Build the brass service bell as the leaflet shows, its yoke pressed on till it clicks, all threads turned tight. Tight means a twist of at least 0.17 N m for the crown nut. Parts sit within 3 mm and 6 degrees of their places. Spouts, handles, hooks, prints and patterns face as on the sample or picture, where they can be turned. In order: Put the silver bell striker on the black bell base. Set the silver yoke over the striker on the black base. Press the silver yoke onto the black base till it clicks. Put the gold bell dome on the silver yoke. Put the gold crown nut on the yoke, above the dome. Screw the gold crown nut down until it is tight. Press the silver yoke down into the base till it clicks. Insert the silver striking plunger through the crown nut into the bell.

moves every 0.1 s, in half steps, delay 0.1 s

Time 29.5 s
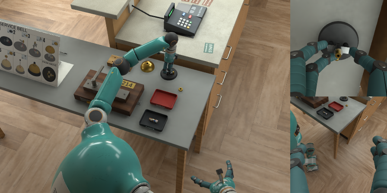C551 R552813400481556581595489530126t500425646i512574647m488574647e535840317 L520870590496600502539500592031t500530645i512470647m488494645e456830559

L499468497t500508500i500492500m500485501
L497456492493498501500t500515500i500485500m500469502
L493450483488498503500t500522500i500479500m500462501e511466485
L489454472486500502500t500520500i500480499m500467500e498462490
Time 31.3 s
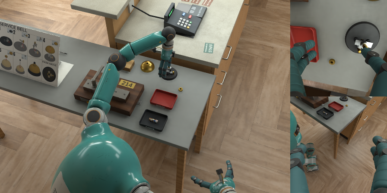C551 R552813400481556581595489530126t500425646i512574647m488574647e535840317 L514859577493598484537517591091t500555646i512446647m488447646e452820558

L498508499
L499510497
L500512500
L500516500498500499500
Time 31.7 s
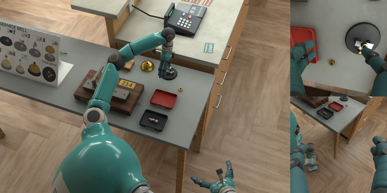C551 R552813400481556581595489530126t500425646i512574647m488574647e535840317 L514860577493599485537517591091t500555645i512446647m488447646e451820559

L500518500
L498522499
L498526499
L498530499t500498501
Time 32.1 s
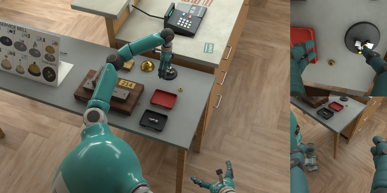C551 R552813400481556581595489530126t500425646i512574647m488574647e535840317 L514861577495599486537514592093t500557645i512446647m488447646e449821559

L498532499t500497501
L500536500
L500540500t500497502
L499544497
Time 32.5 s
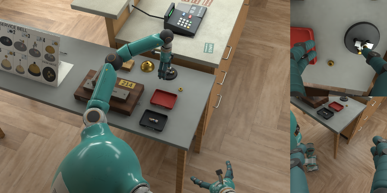C551 R552813399481555581595489530126t500425646i512574647m488574647e535840317 L514861577497599489537512592091t500555644i512446647m488447646e448821560

L499546497
L502504505500500500500
L504504506t500496503
Lt500499501
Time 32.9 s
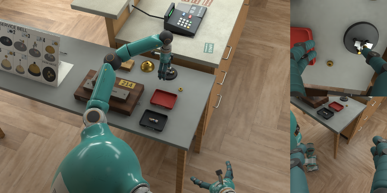C551 R552814400481556581595489530126t500425646i512574647m488574647e535840317 L514861577499600493537507593090t500554646i512446647m488447646e446821560

Lt500501500
Lt500501499
hold
Lt500500499m500499500
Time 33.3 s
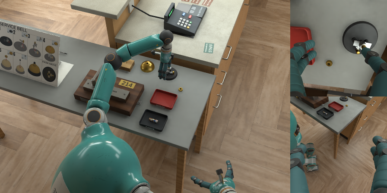C551 R552813400481556581595489530126t500425646i512574647m488574647e535840317 L514862577498600490537510592091t500555646i512447647m488447646e447821560

L500498500
L500492500
L490484511500498500500
L474476527502494501500
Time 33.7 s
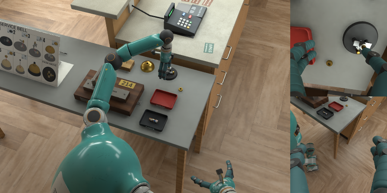C551 R552813400481556581595489530126t500425646i512574647m488574647e535840317 L514861577497599490537511592092t500555645i512446647m488447646e447820560

L453484548504488500500
L436504565507482499500
L427522574507480499500
L426528576507480499500
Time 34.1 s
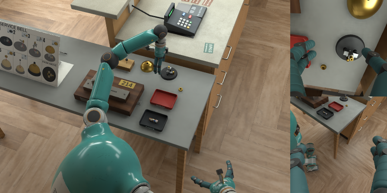C551 R552813400481556581595489530126t500425646i512574647m488574647e535840317 L503859589499600493527507596092t500555645i512447647m488447646e438821562

L434536568506482501500
L446542558506484501500
L464538538506490501500
L484524515
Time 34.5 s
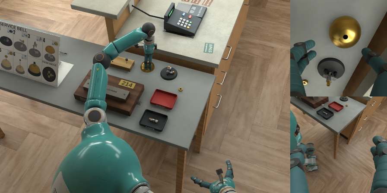C551 R552813400481556581595489530126t500425646i512574647m488574647e535840317 L490867603499600498515503599092t500555645i512447647m488447646e429824563

L497512501
hold
hold
hold
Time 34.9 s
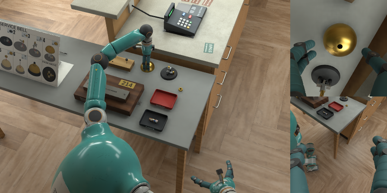C551 R552813400481556581595489530126t500425646i512574647m488574647e535840317 L489870604499600499514501599092t500555645i512447647m488447646e429824563

L500502500
L500506500501500498500
L497510501
L497512501
L497512501
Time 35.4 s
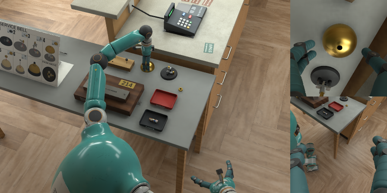C551 R552813400481556581595489530126t500425646i512574647m488574647e535840317 L488871604500600499514501599092t500555645i512447647m488447646e428825563

L497510501501500498500
L498510499
L500510500
L500512500
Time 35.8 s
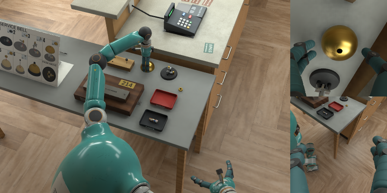C551 R552813400481556581595489530126t500425646i512574647m488574647e535840317 L488874604501600500514500599092t500555645i512447647m488447646e426825563

L500512500
L500512500
L500512500
L500510500
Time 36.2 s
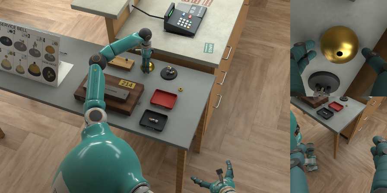C551 R552813400481556581595489530126t500425646i512574647m488574647e535840317 L488876604501600500514500599092t500555645i512447647m488447646e426826563

L500508500
L500506500
L500504500
L500504500
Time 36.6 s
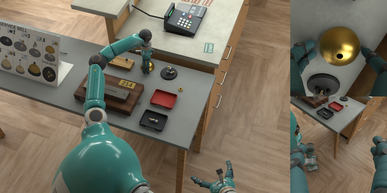C551 R552813400481556581595489530126t500425646i512574647m488574647e535840317 L488878604501600500514500599092t500555645i512447647m488447646e426826564

L500506500
hold
L500500500i500499500
hold
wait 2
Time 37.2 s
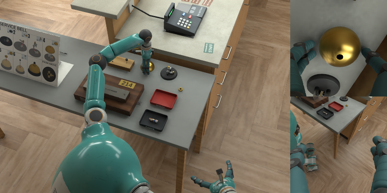C551 R552813400481556581595489530126t500425646i512574647m488574647e535840317 L488878604500600500514500599092t500555645i512446646m488447646e426826564

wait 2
Lt500495500i500505500m500505500
hold
Lt500495500i500505500m500505500
Li500506500m500505500
Lt500501500m500505500
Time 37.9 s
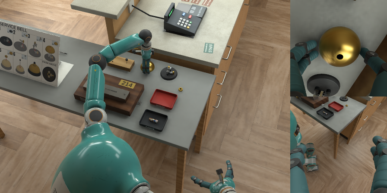C551 R552813400481556581595489530126t500425646i512574647m488574647e535840317 L488878604500600500514500599081t500550645i512451646m488452646e426826564

Lt500503500i500506500m500505500
Li500506500m500505500
Lm500505500
Li500505500m500505500
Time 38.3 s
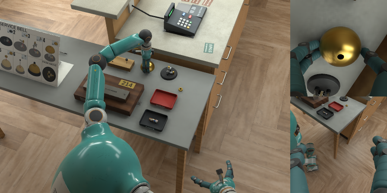C551 R552813400481556581595489530126t500425646i512574647m488574647e535840317 L488878604500600499514500599079t500553645i512457646m488458646e426826564

Li500505500m500505500
Li500505500m500500501
Lt500489500m500504500
Lt500479500i500510500m500510499
Lt500472498i500516498m500517497
